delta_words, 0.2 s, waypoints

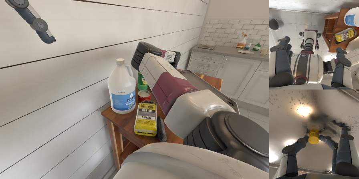R 262 424 692, 12 99 9, -61 0 79, 25, tips 0 -23 145, 23 84 143, 0 20 146, -23 86 142. L -200 21 151, 0 100 0, 61 0 79, 126, tips 0 76 145, 23 -74 147, 0 -74 147, -23 -74 147. Camera 465, 0 54 84, 100 0 0

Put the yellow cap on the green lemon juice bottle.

R left 1 up 25 tipaway 0 close 15t500513496i500504497m500482493r500500499 L right 0
